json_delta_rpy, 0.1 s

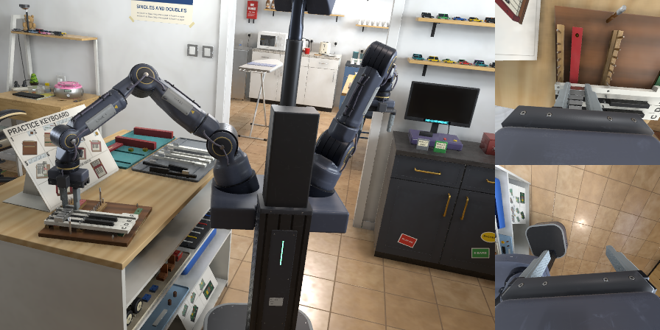R 286 -425 1108, 0 0 -100, 0 -100 0, 110. L -128 674 910, 1 0 -100, -15 -99 0, 27. Base. Camera -1364 231 1544, 93 -8 -35, -6 -100 8

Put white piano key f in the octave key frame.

{"left": {"position": {"x": 0.1, "y": 0.9, "z": -2.2}, "grip": 0.00}}
